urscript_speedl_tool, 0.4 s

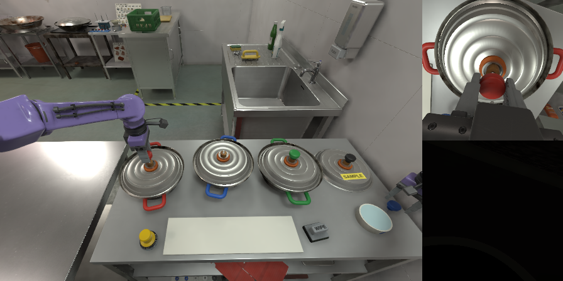R 699 634 322, 0 100 0, 48 0 -88, 54. L -243 514 452, 0 100 0, -11 0 99, 38. Base. Camera 682, 0 70 72, 100 0 0

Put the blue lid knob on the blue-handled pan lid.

speedl(in_tool([0.001, -0.001, 0.030, 0.02, 0.00, 0.00]), a=5) # right
rq_move(216) # right
speedl(in_tool([-0.001, 0.002, 0.022, 0.00, -0.02, 0.10]), a=5) # left
rq_move(255) # left
set_base([0.000, 0.000, 0.000])
